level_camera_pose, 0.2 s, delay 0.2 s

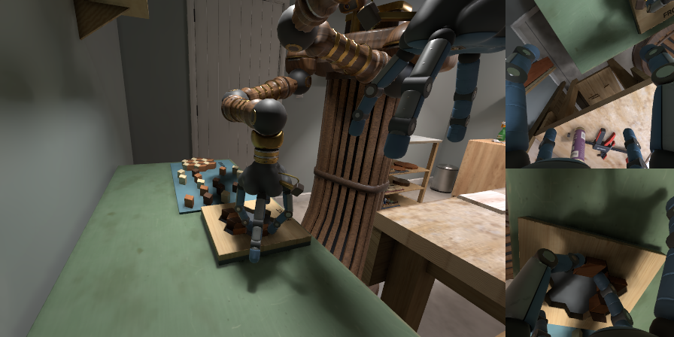R 38 327 535, 0 100 0, -99 0 15, 29, tips 0 -25 179, 138 0 164, 0 23 179, -139 0 164. L 247 43 313, 0 100 0, -59 0 81, 195, tips 0 110 179, 110 0 179, 0 -110 179, -110 0 179. Base. Camera 377, 1 30 95, 100 -4 0
R509582384500600500401500515029t500500500i500500500m500500500r500500500 L562511328500600500441500581195t500500500i500500500m500500500r500500500 B500500500

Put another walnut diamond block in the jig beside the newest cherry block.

R509582384500600500401500515034t500498500i507500495m500503500r496500497
